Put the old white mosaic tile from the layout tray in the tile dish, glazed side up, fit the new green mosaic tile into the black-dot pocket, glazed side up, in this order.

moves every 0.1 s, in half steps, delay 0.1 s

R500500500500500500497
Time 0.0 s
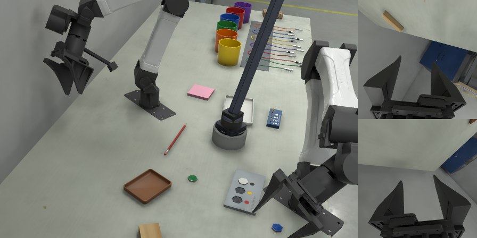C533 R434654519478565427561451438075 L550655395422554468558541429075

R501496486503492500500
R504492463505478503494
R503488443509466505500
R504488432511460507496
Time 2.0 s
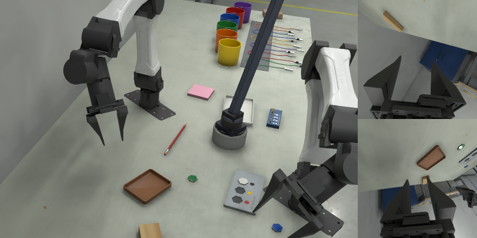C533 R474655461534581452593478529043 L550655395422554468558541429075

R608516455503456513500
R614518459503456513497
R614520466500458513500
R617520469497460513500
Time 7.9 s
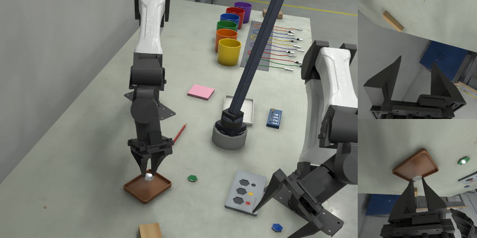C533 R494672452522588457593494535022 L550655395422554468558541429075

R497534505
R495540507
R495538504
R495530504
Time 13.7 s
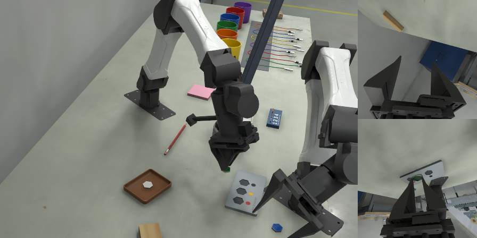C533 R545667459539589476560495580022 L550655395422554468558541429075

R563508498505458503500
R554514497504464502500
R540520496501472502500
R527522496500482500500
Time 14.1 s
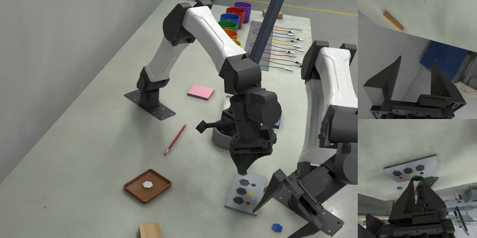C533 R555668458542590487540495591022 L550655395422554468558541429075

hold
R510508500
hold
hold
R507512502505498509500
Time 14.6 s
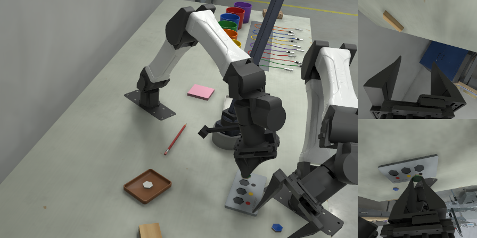C533 R557670458542590488536495593022 L550655395422554468558541429075

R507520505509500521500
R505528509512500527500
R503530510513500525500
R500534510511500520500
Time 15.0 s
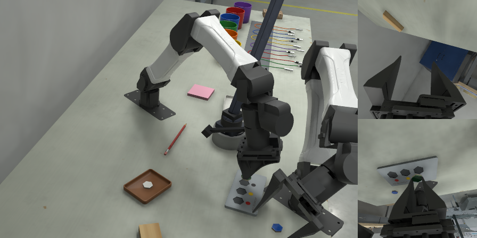C533 R557672458533594492536495593022 L550655395422554468557541429075

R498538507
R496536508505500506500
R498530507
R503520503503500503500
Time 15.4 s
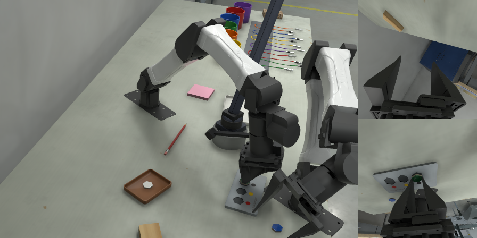C533 R557677459526596496536494593022 L550655395422554468558541429075

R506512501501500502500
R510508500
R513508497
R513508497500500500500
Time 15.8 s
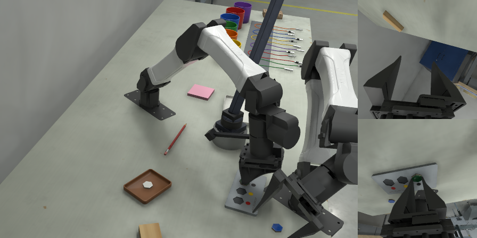C533 R558677459526596497536493593022 L550655395422554468558541429075

hold
hold
R500506500498500491500
R494504499496500485515
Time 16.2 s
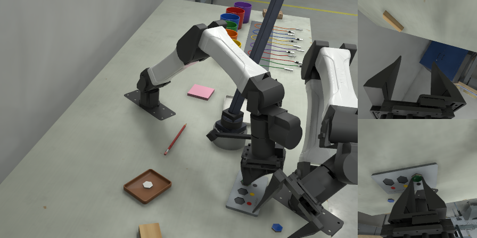C533 R558677459527596496536494593022 L550655395422554468558541429075

R495504504497500487500
hold
R496500501500500497500
R497498500
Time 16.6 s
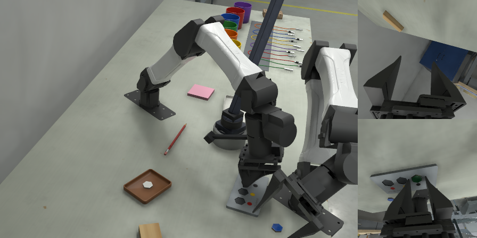C533 R558677459532594494536494593037 L550655395422554468557541429075

R500480497497500497500
R504460492496500495500
R504442492
R503428495495500494500
R497418497
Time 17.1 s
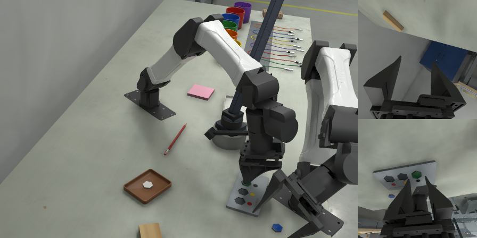C533 R558673459533594494536494593037 L550655395422554468558541429075

R490412500
R486410499
R483416501
R484436500499500498500
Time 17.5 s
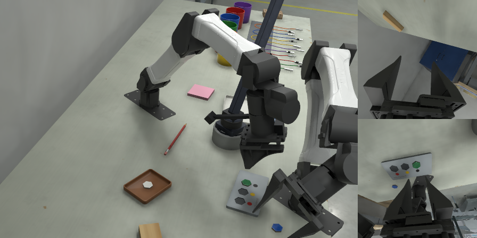C533 R557661459533594493536494593037 L550655395422554468558541429075

R487454503502498499500
R493470501
hold
R497500500503500500500
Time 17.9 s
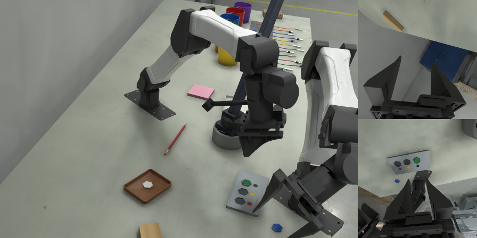C533 R555653459534594493536494593037 L550655395422554468558541429075

hold
hold
hold
hold
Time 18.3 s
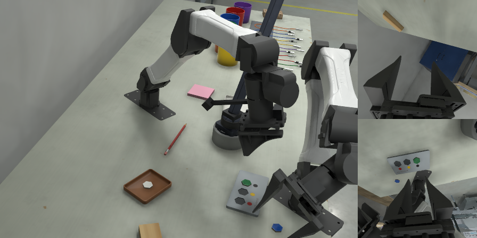C533 R554653459533594494536494593037 L550655395422554468558541429075

hold
hold
hold
hold
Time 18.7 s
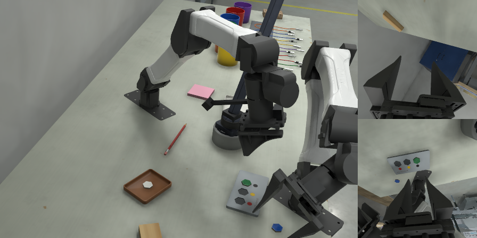C533 R554653459533594494536494593037 L550655395422554468558541429075

hold
hold
hold
hold
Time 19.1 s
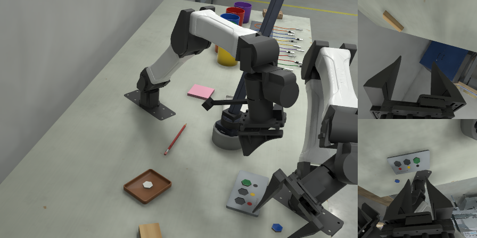C533 R554653459533594494536494593037 L550655395422554468558541429075

done
